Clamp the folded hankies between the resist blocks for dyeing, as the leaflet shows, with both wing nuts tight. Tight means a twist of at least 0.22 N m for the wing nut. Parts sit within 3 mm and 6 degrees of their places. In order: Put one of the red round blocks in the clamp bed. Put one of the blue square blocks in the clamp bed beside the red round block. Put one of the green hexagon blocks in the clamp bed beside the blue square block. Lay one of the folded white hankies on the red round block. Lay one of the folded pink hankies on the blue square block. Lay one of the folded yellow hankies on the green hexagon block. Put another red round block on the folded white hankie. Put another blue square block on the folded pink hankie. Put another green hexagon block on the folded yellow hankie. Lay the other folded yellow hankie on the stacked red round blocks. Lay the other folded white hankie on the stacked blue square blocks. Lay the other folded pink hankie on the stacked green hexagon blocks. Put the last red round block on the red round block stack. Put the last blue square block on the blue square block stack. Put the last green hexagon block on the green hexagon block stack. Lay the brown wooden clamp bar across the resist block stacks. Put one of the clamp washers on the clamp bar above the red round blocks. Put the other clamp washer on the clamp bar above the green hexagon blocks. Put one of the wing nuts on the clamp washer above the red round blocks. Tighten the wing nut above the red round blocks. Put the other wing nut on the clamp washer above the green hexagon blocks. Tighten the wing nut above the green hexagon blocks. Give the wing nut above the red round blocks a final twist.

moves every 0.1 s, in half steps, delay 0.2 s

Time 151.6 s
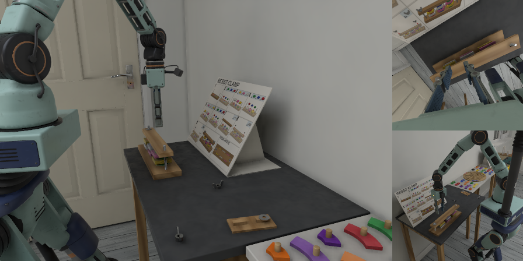C515 R466562512500600500512500401038e429429462

R558512410
R556512408
R558514407
R558512407500498500500
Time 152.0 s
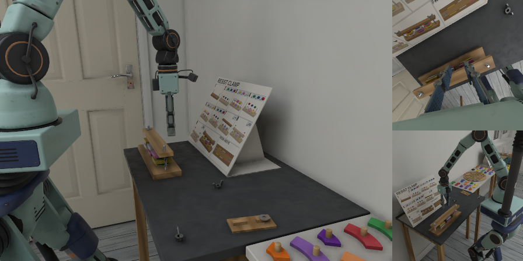C515 R478565492500600500513500401038e436427454

R556512408
R558512407
R559514409
R559512409497498500500
